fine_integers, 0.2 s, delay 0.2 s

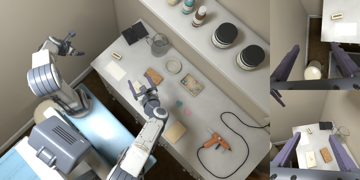R 555 50 401, 32 77 -55, 93 -35 6, 71. L 466 423 277, 37 13 -92, 15 -99 -8, 80. Camera 355 -146 1414, 15 17 -97, 71 -70 -1
55465,5037,40131,-19546,-13937,-10973,7132,46642,42326,27722,-29688,-1935,-5783,8000

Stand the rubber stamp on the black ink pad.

57577,10308,32292,-18968,-15229,-8009,6500,46663,42329,27716,-29688,-1933,-5779,8000
